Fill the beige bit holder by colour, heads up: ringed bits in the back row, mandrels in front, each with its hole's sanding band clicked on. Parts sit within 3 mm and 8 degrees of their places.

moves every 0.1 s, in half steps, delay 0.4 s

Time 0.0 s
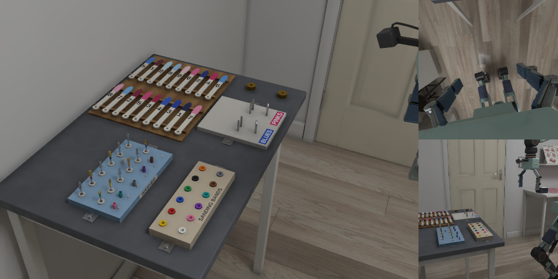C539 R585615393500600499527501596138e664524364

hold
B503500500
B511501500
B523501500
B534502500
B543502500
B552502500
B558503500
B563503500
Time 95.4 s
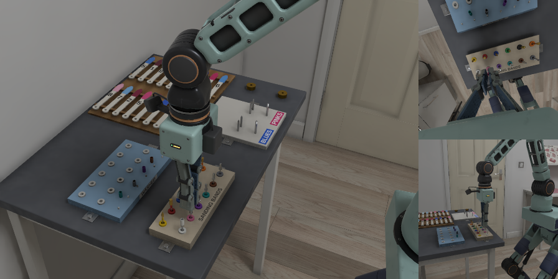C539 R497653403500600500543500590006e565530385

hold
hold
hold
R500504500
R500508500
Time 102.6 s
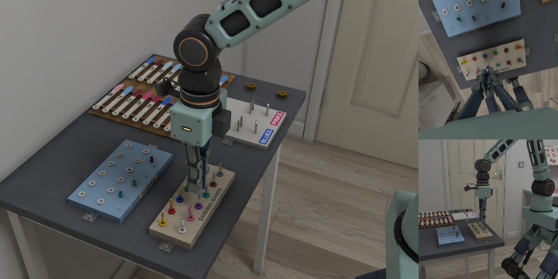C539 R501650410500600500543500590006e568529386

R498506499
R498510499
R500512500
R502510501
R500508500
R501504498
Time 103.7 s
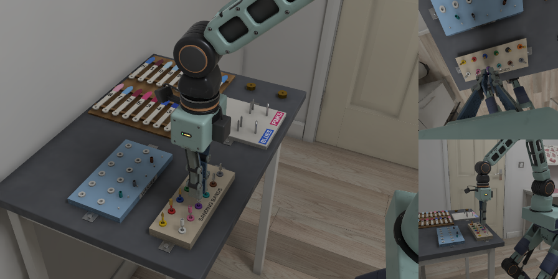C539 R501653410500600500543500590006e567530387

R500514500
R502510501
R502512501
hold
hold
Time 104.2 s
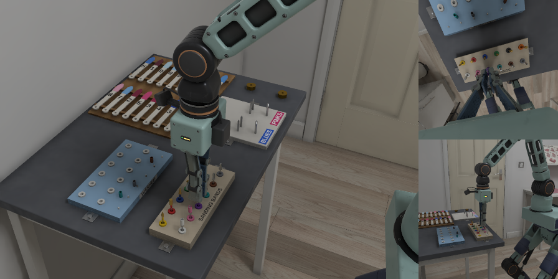C539 R501655410500600500543500590006e565530387

R501500498
R501490498
hold
R500492500
R500496500
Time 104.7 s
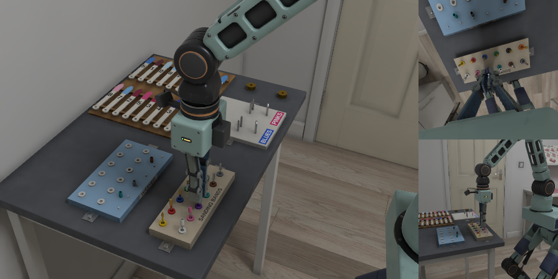C539 R501655410500600500543500590006e565530387

hold
hold
hold
R500506500
R500510500
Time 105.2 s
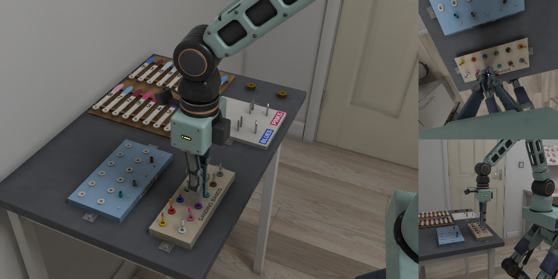C539 R501654410500600500543500590006e566530387

R500508500
R500504500500500500510
R500502500500500500508
hold
hold
hold
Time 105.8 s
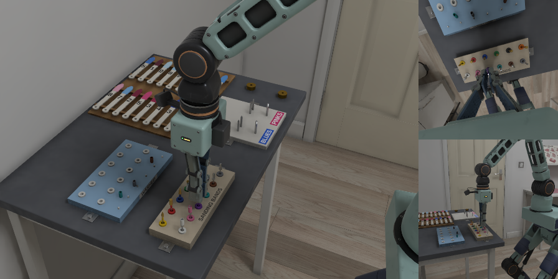C539 R501655410500600500543500590006e565530387

hold
R497482501
R490466502
R460468508
R427482514
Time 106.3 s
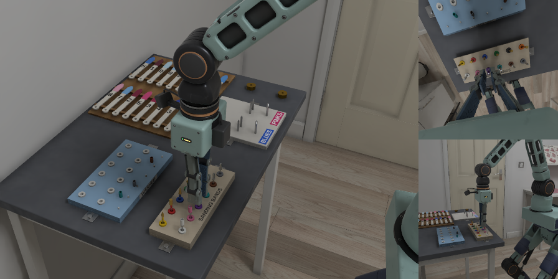C539 R501656410500600500543500590014e565530387

R410494517
R408500517
R409502518
R412504518
R420518515
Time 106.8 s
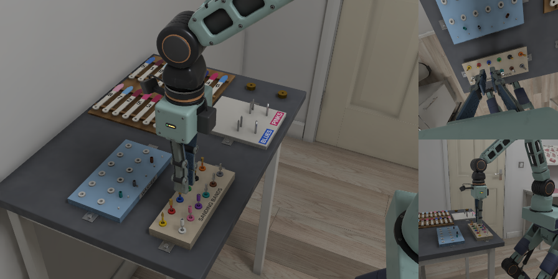C539 R493649412500600500543500590014e562532388

R433534512
R460536508
R485528503
R497514501
hold
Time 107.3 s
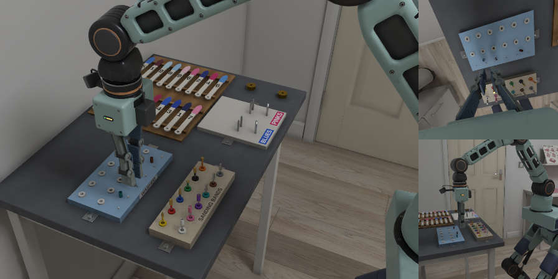C539 R468651416501600500543500590014e543544392

hold
hold
R500512500
R500522500
R500520500
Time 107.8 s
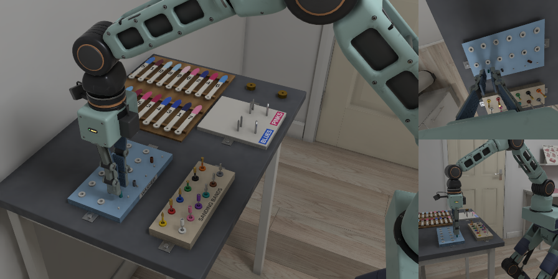C539 R463657417500600500543500590014e538549394

R500510500
R500504500
hold
R500500500500500500486
hold
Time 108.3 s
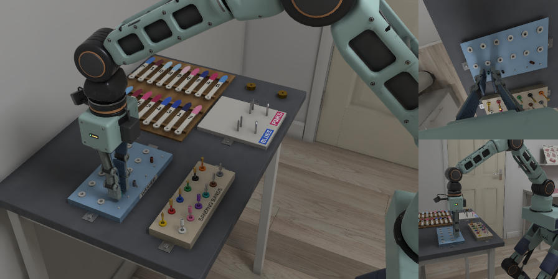C539 R463660418500600500543500590014e537550394

hold
hold
hold
hold
R502482501
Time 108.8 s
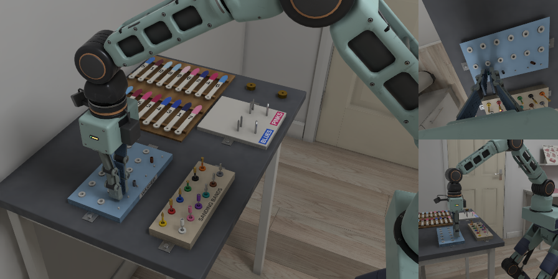C539 R463661418500600500543500590007e537551394

R506462501
R531450500
R560454502
R580470501
R590488499
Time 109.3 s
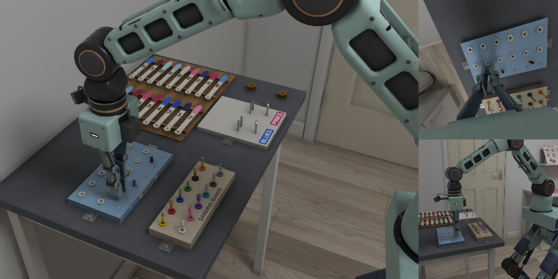C539 R463658418500600500543500590006e537550394

R595498500
R595500500
R590500499
R583500500
R560500502
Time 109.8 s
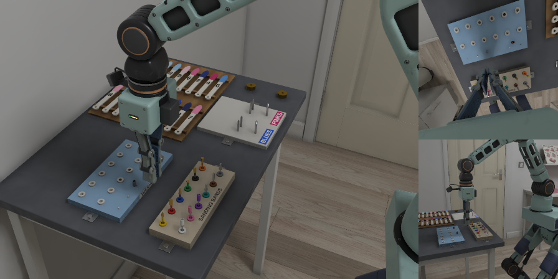C539 R482650418499600500543501590006e552538392

R538502501
R518502500
R504500500
hold
hold
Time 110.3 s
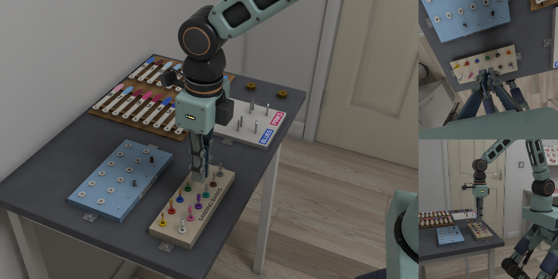C539 R503650418499600500543501590006e568529389

hold
R500506500
R500510500
R500512500
R500510500
R500508500
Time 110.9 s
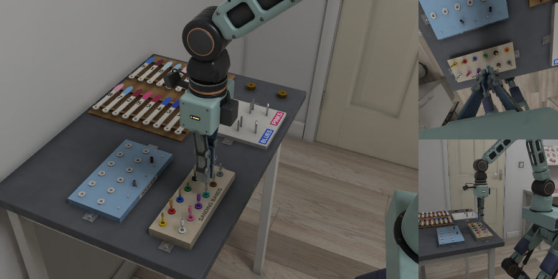C539 R504650418500600500543500590006e569529388

R500506500
hold
hold
R500506500
R500512500
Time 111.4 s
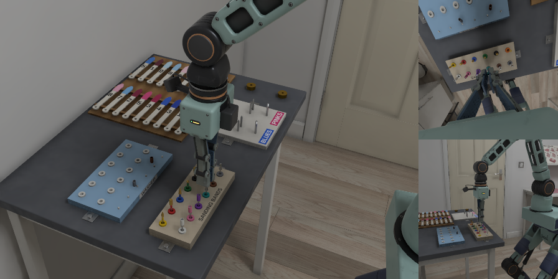C539 R505653418500600500543500590006e568529389

R500516500
R500514500
R500510500
R500510500
hold
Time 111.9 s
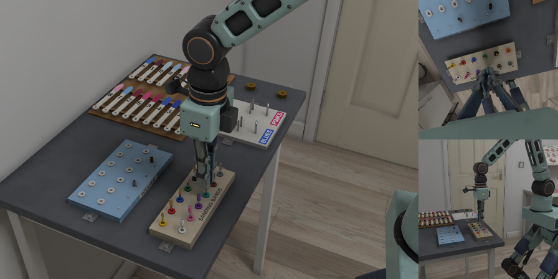C539 R505654418500600500543500590006e567530389

hold
R502500501
R503492499
R500490500
hold
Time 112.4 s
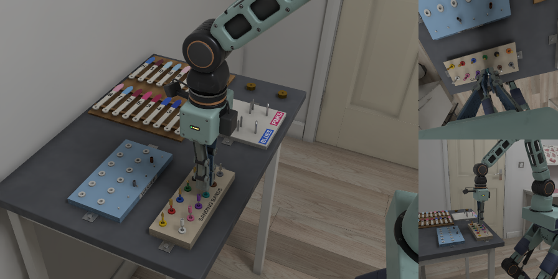C539 R504655418500600500543500590006e566530390

R500498500
hold
hold
R500504500
R500510500
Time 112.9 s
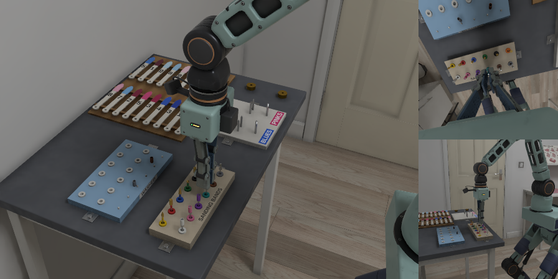C539 R505654418500600500543500590006e567530389

hold
R500504500500500500510
R500500500500500500508
hold
hold
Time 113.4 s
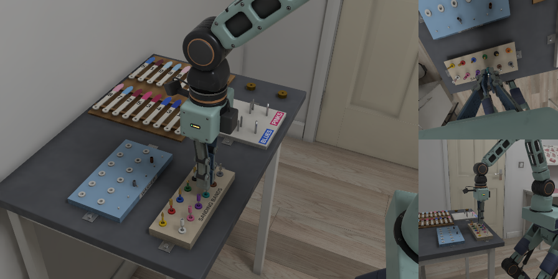C539 R505655418500600500543500590006e567530389

hold
hold
R497484501
R492468507
R469470529
R445482550
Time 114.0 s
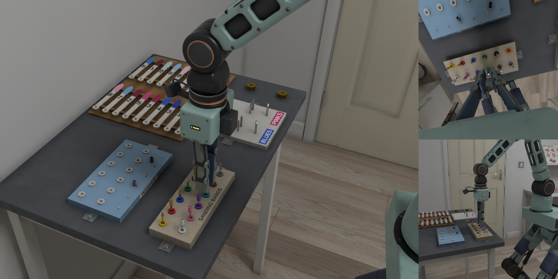C539 R505655418500600500543500590014e566530390

R433494560
R432500562
R432502562
R432504562
R440518555
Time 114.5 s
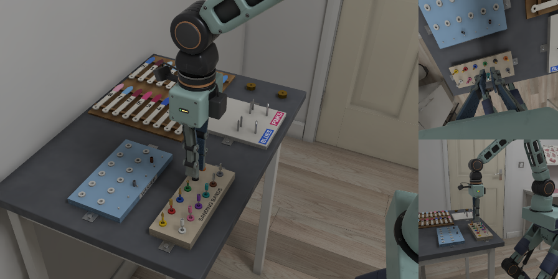C539 R498649424500600500543500590014e564532392

R450534544
R469534525
R488528510
R498514504
hold
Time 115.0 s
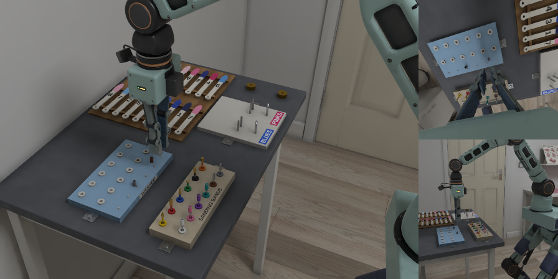C539 R480651440501600499543501590014e548543402

R500500500
hold
R500502500
R501512498
R501522498
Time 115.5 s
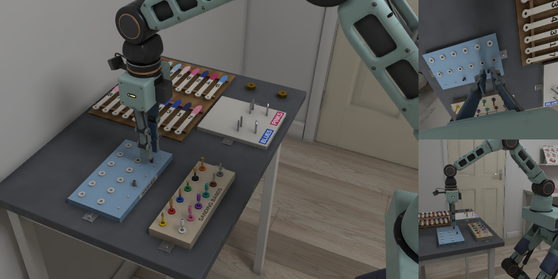C539 R475657444500600500543500590014e543548405

R500520500
R500510500
hold
R500500500
R499500502500500500486
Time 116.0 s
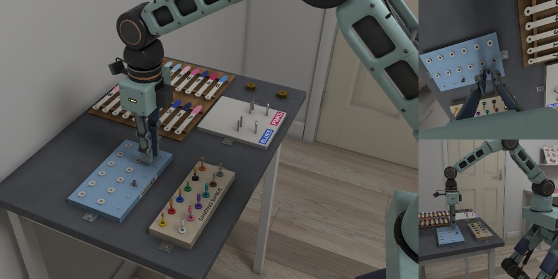C539 R476660444500600500543500590014e543549405

hold
hold
hold
hold
hold
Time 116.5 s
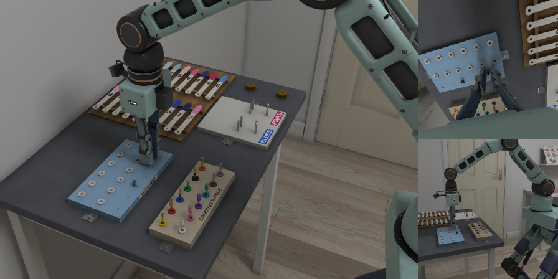C539 R475661444500600500543500590011e542549405

R501478498
R510454494
R538448479
R566458464
R583474453
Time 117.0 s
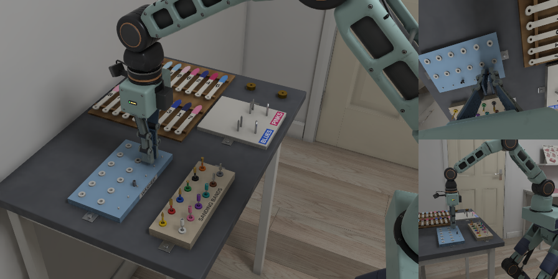C539 R476660444500600500543500590006e542549405

R590492448
R592500449
R585500454
R564502463
R541502476
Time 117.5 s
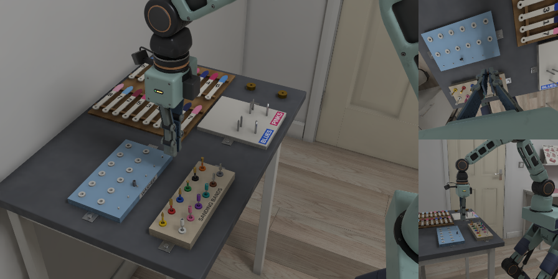C539 R491650435499600500543500590006e555538398

R519502490
hold
hold
hold
R500504500
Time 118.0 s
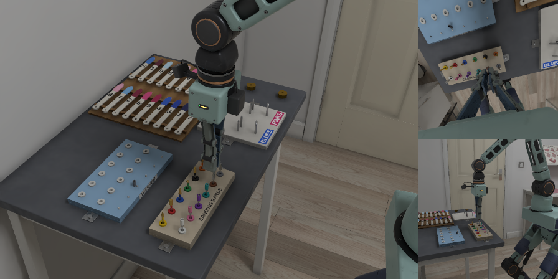C539 R508650426499600500543500590006e570529391

R500508500
R500512500
R500512500
hold
R500506500
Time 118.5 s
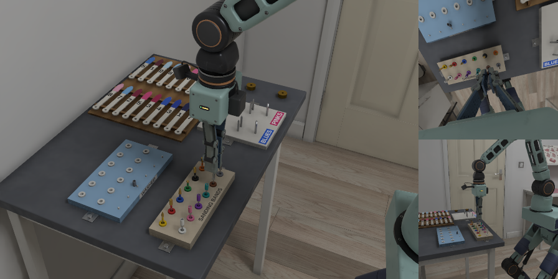C539 R508651425500600499543500590006e570529391

hold
hold
hold
R502506501
R501506503
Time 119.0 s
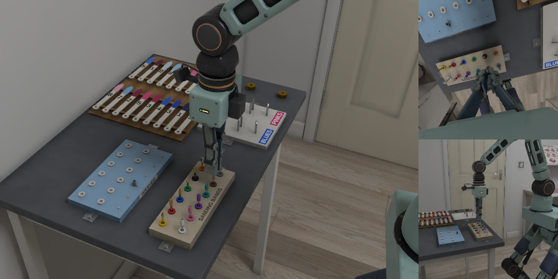C539 R508652425500600500543500590006e569529391

R499506502
R497506501
R496506498
hold
R499504497
R502500496
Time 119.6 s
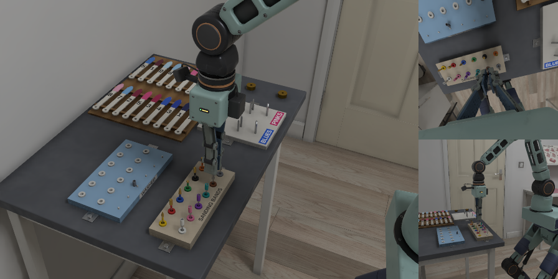C539 R508652426500600499543501590006e569529391

hold
R503500499
R504500502
hold
R499500502
